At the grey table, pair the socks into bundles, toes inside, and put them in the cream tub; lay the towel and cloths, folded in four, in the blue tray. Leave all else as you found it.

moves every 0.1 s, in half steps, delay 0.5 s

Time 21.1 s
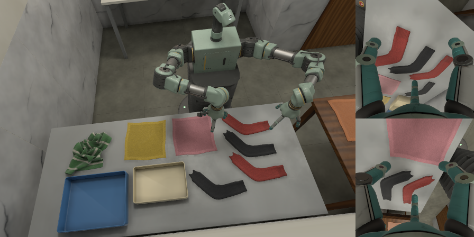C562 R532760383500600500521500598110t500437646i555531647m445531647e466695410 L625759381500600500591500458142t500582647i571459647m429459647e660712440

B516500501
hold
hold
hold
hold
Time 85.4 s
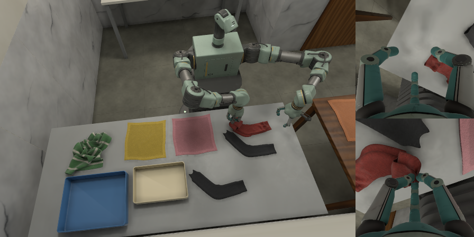C562 R565793402500600500435500576002t500492647i507506648m492505648e501709389 L644786396500600500471500404077t500547647i540477646m460477647e681727456

hold
hold
R501488508
R503480515
R508472519
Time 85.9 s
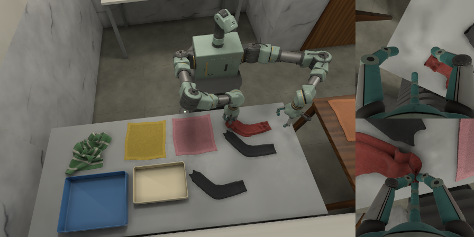C562 R561797405500600500427500568002t500492647i507506648m492505648e499711388 L644786396500600500471500404077t500547647i540477646m460477647e681727456

R511472519
R513474516
R514478508
R517480501505500504500
R521480493508500509500
R524482486513500513500
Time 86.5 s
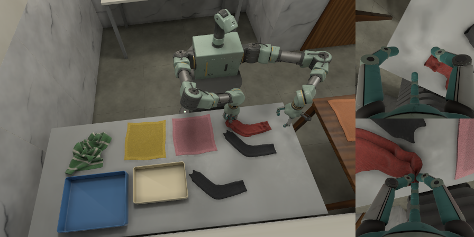C562 R562795407500600500427500568002t500492647i507506648m492505648e500709389 L644786396500600500471500404077t500547647i540477646m460477647e681727456

R526484480514500514500
R528488474514500514500
R530492472513500516500
R530496472513500516500
R531502474513498516500
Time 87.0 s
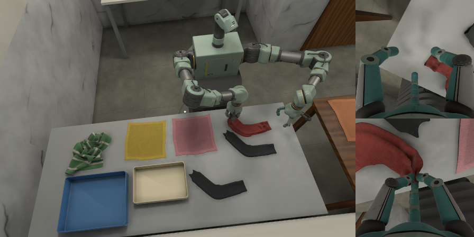C562 R565791408497600503427496568002t500492647i507506648m492505648e504707390 L644786396500600500471500404077t500547647i540477646m460477647e681727456

R531508474513498516500
R530514472513500516500
R528518474513500516500
R527522475513500516500
R525524479511500511500
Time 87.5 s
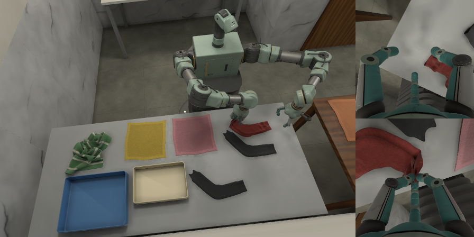C562 R571790402486598512428482567002t500492647i507506648m492505648e514709392 L644786396500600500471500404077t500547647i540477646m460477647e681727456

R521528483507500508500
R517530485503500505500
R514532488503500505500
hold
R502512497
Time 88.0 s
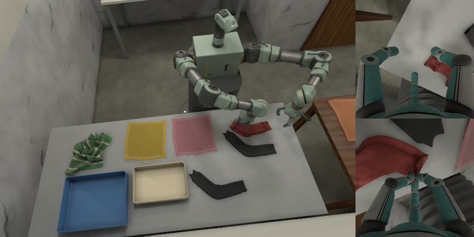C562 R577793397476595522431468564002t500492647i507506648m492505648e526715396 L644786396500600500471500404077t500547647i540477646m460477647e681727456

R500504500
hold
hold
hold
Rt500527481i466479469m533481470
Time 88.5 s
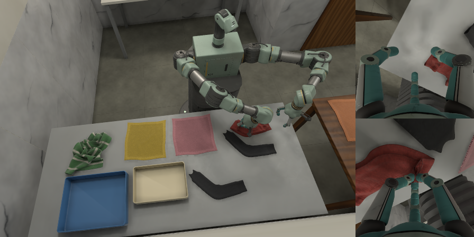C562 R580799394472593525432462563002t500492647i507506648m492505648e532721397 L644786396500600500471500404077t500547647i540477646m460477647e681727456

Rt500518488i476484480m524486480
Rt500498496i497497493m503498493
Rt500483499i513506498m488507498
Rt500481500i516508499m485509499
Rt500481501i518509501m483510501
Rt500493501i509504501m492505501
Rt500500501i502501501m498501501
hold
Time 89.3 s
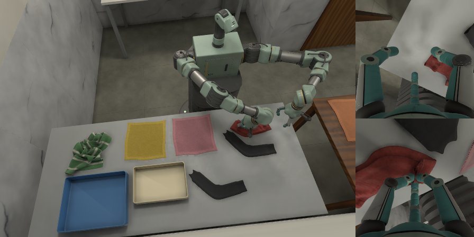C562 R581799394472593525432462563003t500491645i508506646m491505646e533721398 L644786396500600500471500404077t500547647i540477646m460477647e681727456

Rt500502500
hold
hold
hold
hold
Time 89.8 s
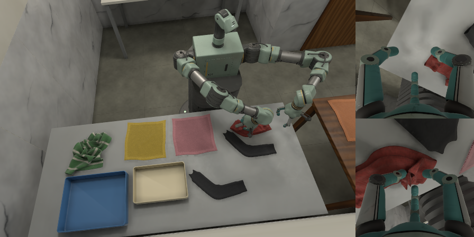C562 R580799394472593525432462563038t500473647i524513647m477514646e533721398 L644786396500600500471500404077t500547647i540477646m460477647e681727456

hold
R496496502
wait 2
R498496503
hold
R498494503t500496500i503502500m497502500
R499488502498500496500t500493500i506504500m494503500
R500482500495500493500
R502472497492500491500i504502500m496502500
R502466497492500491500
R502460497492500491500
R502458497490500490500t500496500i503502500m497502500
R499458502489504489500t500490500i509505500m491505500
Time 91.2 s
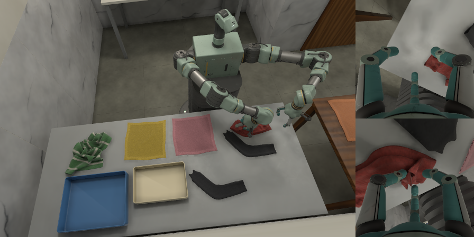C562 R581798394472593524432463563045t500469647i526515647m474515647e532720397 L644786396500600500471500404077t500547647i540477646m460477647e681727456

R496460505486508486500m492505500
R491462508484512485500
R489464511482514484500
R483464515482516484500
R482466516484514485500
